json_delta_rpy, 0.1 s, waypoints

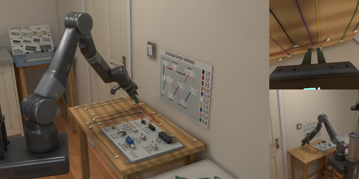R 568 336 54, 45 29 -84, -22 95 21, 17. Base. Camera 215 -1306 723, 19 92 -34, 98 -21 -1

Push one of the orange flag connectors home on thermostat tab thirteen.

{"arm": {"position": {"x": -37.3, "y": -21.6, "z": 3.9}, "rotation": {"roll": 1.6, "pitch": 0.0, "yaw": 3.0}, "grip": 0.00}, "base": {"forward": 0.3, "left": -0.5, "turn_left": 0.0}}
